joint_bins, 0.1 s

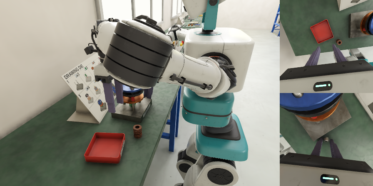R joints 96 56 -113 130 -105 65 -149, 363 -183 863, 12 12 -99, 71 -70 0, 33. L joints 136 55 -118 119 117 -88 54, 365 239 1066, 0 0 -100, -6 -100 0, 54. Torso joints 368. Base. Camera 112 724 1394, 28 -84 -47, -96 -29 -5

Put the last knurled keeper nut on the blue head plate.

128 128 128 128 128 128 127 0 128 128 128 128 128 128 128 108 128 128 128 128
